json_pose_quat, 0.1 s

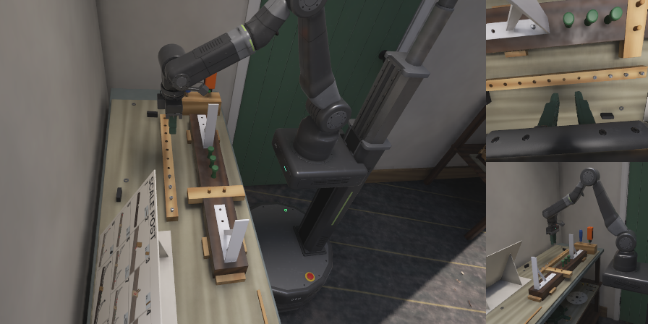R 577 -2 186, 0 0 -100, 0 100 0, 25. Base. Camera 645 829 871, -27 -67 -69, -96 21 17
{"arm": {"position": [0.577, -0.002, 0.186], "rotation": [0.002, -0.001, -1.000, -0.001], "gripper": 0.025}, "base": [0.000, 0.000, 0.000]}

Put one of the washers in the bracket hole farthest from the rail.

{"arm": {"position": [0.615, 0.016, 0.153], "rotation": [-0.001, -0.001, -1.000, -0.002]}}
